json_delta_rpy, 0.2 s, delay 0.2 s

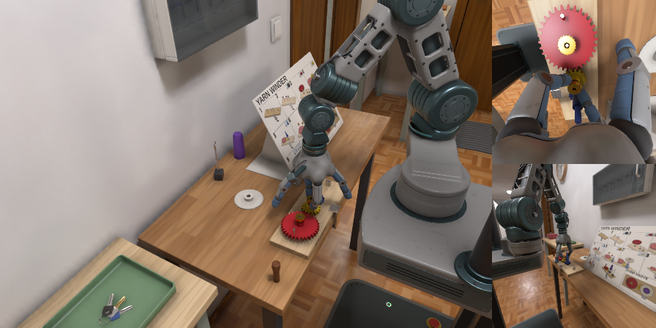R 324 24 830, 0 0 -100, 59 -80 0, 22, tips 0 -19 159, 99 0 155, 0 21 157, -98 0 156. Base. Camera 56 713 1500, 45 -66 -60, -85 -52 -7

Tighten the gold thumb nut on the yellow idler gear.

{"arm": {"rotation": {"roll": 0.1, "pitch": 0.0, "yaw": 23.8}, "grip": 0.21, "thumb": {"thumb_x": 0.0, "thumb_y": -2.2, "thumb_z": 0.0}, "index": {"index_x": 13.0, "index_y": 0.0, "index_z": -9.0}, "middle": {"middle_x": 0.0, "middle_y": -0.9, "middle_z": -0.1}, "ring": {"ring_x": -13.0, "ring_y": 0.0, "ring_z": -8.5}}}
